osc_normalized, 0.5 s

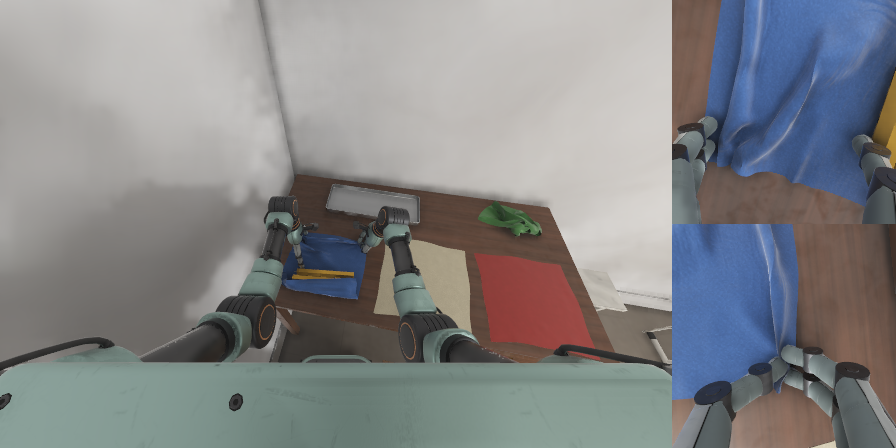R 552 -100 818, 19 27 -94, 96 -23 13, 0, tips 0 -6 142, 12 6 144, -12 5 144. L 535 128 817, -1 -11 -99, -100 -7 2, 126, tips 0 74 145, 12 -70 147, -12 -74 146. Base. Head 0 55. Camera 124 0 1558, 57 0 -82, 0 -100 0

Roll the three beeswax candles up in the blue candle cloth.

[0.000, 0.000, 0.000, 0.000, 0.000, 0.000, 1.00, 0.000, 0.000, 0.000, 0.000, 0.000, 0.000, 0.000, 0.000, 0.000, -0.014, -0.006, 0.003, 0.000, 0.000, 0.000, -0.93, 0.000, -0.017, 0.002, 0.000, 0.000, 0.000, 0.000, 0.033, 0.004, 0.000, 0.000, 0.000, 0.000, 0.000]
